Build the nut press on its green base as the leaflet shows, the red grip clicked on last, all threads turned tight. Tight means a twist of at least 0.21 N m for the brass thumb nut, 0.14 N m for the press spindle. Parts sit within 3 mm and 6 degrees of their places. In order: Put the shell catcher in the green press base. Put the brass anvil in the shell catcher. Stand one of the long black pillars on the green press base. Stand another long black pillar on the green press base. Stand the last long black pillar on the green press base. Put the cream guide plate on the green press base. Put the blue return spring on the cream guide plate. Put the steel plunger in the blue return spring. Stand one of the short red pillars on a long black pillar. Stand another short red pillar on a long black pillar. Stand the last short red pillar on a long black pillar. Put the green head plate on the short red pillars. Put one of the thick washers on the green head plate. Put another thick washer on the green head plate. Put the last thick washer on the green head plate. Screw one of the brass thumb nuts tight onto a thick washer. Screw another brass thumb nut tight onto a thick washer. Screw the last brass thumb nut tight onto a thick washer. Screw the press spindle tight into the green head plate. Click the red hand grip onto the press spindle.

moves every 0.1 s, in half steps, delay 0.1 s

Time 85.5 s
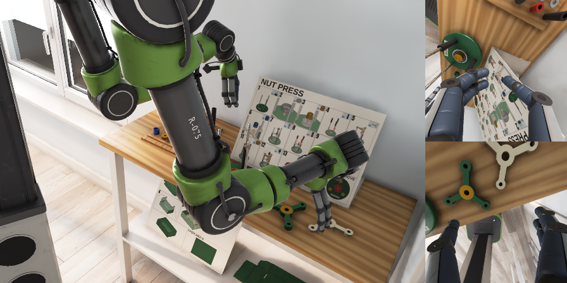C532 R572666433500600500561500421126t500425646i512574647m488574647e509607375 L530638530520597490528503596024t500521645i512480647m488480647e447609469

L458540621508464522500
L461546619506464521500
L461550617506466521500
L465558604505468517500
L471564584503474515500
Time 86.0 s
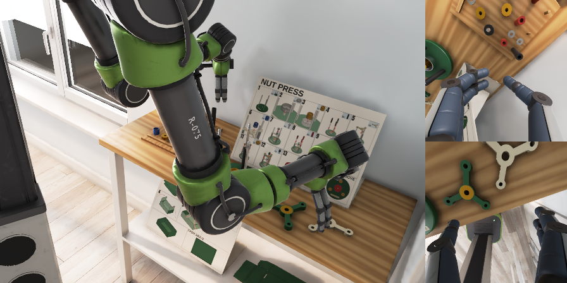C532 R572666433500600500561500421126t500425646i512574647m488574647e509607375 L522647555507600498503502600024t500521645i512480647m488480647e455604480

L480564557503482509500
L488554530
L494536511502496502500
hold
hold
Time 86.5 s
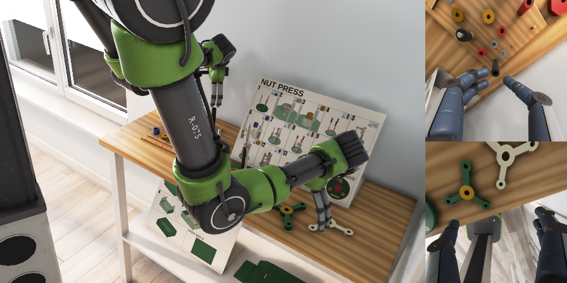C532 R572666433500600500561500421126t500425646i512574647m488574647e509607375 L518659568500600499490501600024t500521645i512480647m488480647e459600488

L498500498
hold
hold
L500516498
L500536498
L500556498
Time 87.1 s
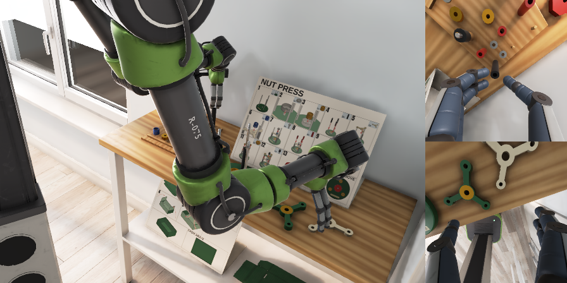C532 R572666433500600500561500421126t500425646i512574647m488574647e509607375 L518661568500600500490500600024t500521645i512480647m488480647e459600488

L500562498
L498556498
L498544498
L498528498
hold
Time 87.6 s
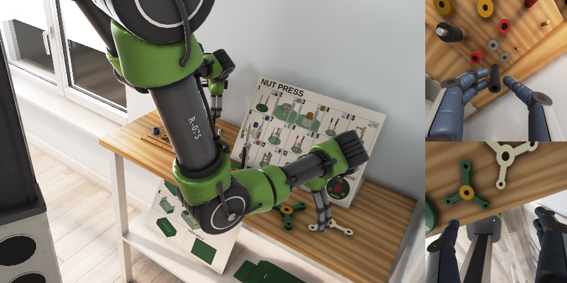C532 R572666433500600500561500421126t500425646i512574647m488574647e509607375 L518672568500600500490500600024t500521645i512480647m488480647e461599489

hold
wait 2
Lt500496500i500505500m500505500
hold
Lt500496500i500505500m500505500
Lt500496500i500505500m500505500
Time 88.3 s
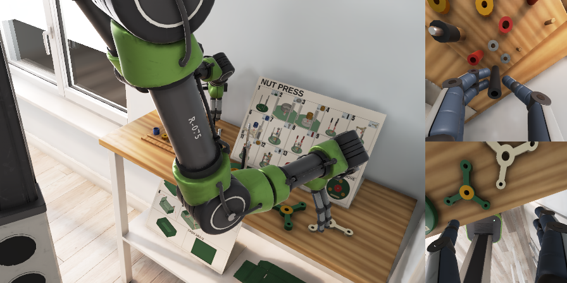C532 R572666433500600500561500421126t500425646i512574647m488574647e509607375 L518674568500600500490500600018t500518645i512483647m488483647e461599489

Lt500496500i500505500m500505500
Lt500496500i500505500m500505500
Lt500501500i500503500m500505500
Lt500495498i500505498m500504498
Lt500488495i500509496m500508496
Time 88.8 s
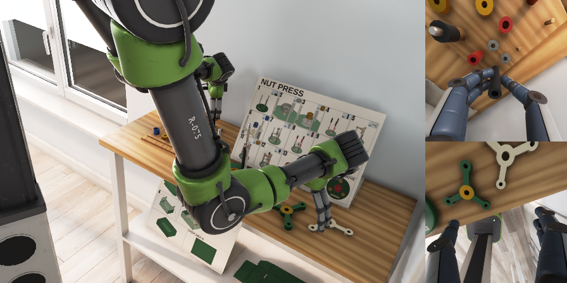C532 R572666433500600500561500421126t500425646i512574647m488574647e509607375 L518674568500600500490500600010t500516646i512488647m488489647e461599489

Lt500482491i500512494m500511494
L498488500t500484493
L498470500i500512495m500512495
L499448494
L501430484500502500500
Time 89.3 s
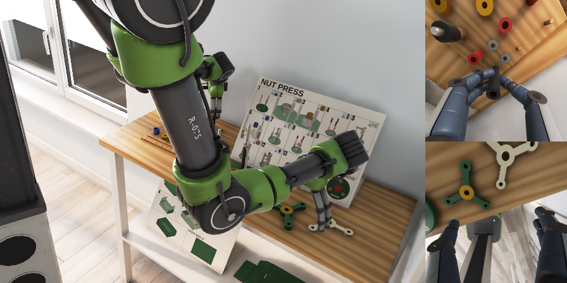C532 R572666433500600500561500421126t500425646i512574647m488574647e509607375 L518673568500600500490500600006t500512644i512489646m488489646e461599489

L506418465500506500500
L513410439500510500500
L517412414500514500500
L520416398500516500500
L522424390500518500500
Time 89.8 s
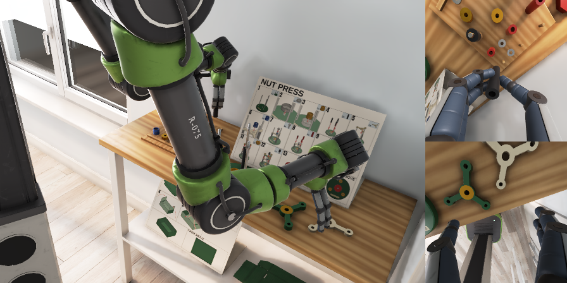C532 R572666433500600500561500421126t500425646i512574647m488574647e509607375 L520657560500600500495500600006t500512644i512489646m488489646e457603483

L522430386500518500500
L523434384498518502500
L525438383498518502500
L525438383498518500500
L525440381500518500500
